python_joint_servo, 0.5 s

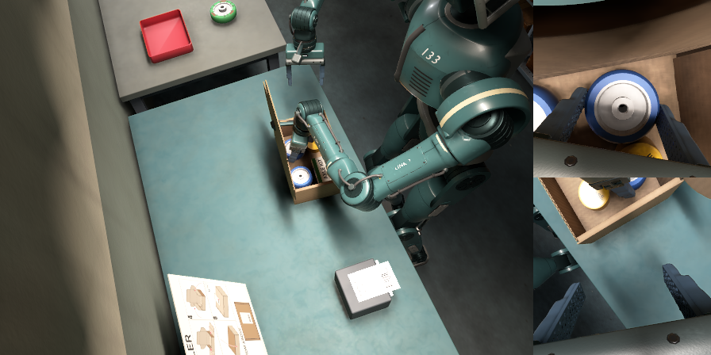R joints 59 66 -72 126 79 -76 -20, 359 -213 159, 5 23 -97, 98 -21 0, 86. L joints 55 7 -87 86 42 -78 62, 429 -58 31, 25 -8 -96, -32 -95 0, 75. Torso joints 468. Base. Camera 505 745 1290, 2 -49 -87, -98 14 -10
right.servo_j([1.035, 1.157, -1.264, 2.204, 1.371, -1.322, -0.355])
right.gripper.move(0.086)
left.servo_j([0.954, 0.129, -1.520, 1.498, 0.727, -1.367, 1.088])
left.gripper.move(0.075)
torso.move(0.468)
base.move(0.000, 0.000, 0.000)

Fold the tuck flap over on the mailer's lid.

left.servo_j([0.943, 0.123, -1.524, 1.476, 0.719, -1.351, 1.082])
left.gripper.move(0.090)
